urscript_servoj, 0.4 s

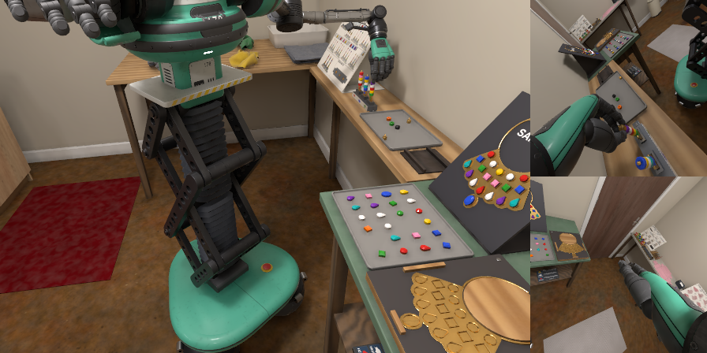R joints 66 111 -33 127 103 -76 25, 342 -377 1263, 0 0 -100, 100 0 0, 30, tips 55 104 74, 27 143 97, 5 153 102, -18 145 97, -40 123 85. L joints -41 49 60 70 97 -91 -95, 159 654 918, 0 0 -100, -74 67 0, 4, tips 15 -36 124, 21 -58 126, 4 -51 124, -13 -50 122, -28 -52 110. Torso joints 352. Base. Camera 799 -507 1334, -62 57 -55, 70 72 -4
servoj([1.1530, 1.9310, -0.5783, 2.2108, 1.7908, -1.3228, 0.4309]) # right
rq_move(177) # right
set_thumb([0.055, 0.104, 0.074]) # right
set_index([0.027, 0.143, 0.097]) # right
set_middle([0.005, 0.153, 0.102]) # right
set_ring([-0.018, 0.145, 0.097]) # right
set_little([-0.040, 0.123, 0.085]) # right
servoj([-0.7217, 0.8577, 1.0496, 1.2162, 1.6977, -1.5884, -1.6627]) # left
rq_move(245) # left
set_thumb([0.015, -0.036, 0.124]) # left
set_index([0.021, -0.058, 0.126]) # left
set_middle([0.004, -0.051, 0.124]) # left
set_ring([-0.013, -0.050, 0.122]) # left
set_little([-0.028, -0.052, 0.110]) # left
set_torso([0.352])
set_base([0.000, 0.000, 0.0000])

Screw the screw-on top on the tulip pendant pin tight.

set_middle([0.005, 0.153, 0.101]) # right
set_ring([-0.018, 0.144, 0.098]) # right
servoj([-0.7210, 0.8559, 1.0519, 1.2102, 1.6996, -1.5920, -1.6767]) # left
rq_move(236) # left
set_thumb([0.015, -0.033, 0.124]) # left
set_index([0.021, -0.060, 0.126]) # left
set_middle([0.004, -0.053, 0.123]) # left
set_ring([-0.013, -0.052, 0.122]) # left
set_little([-0.028, -0.054, 0.110]) # left
set_base([0.000, 0.000, 0.0003])
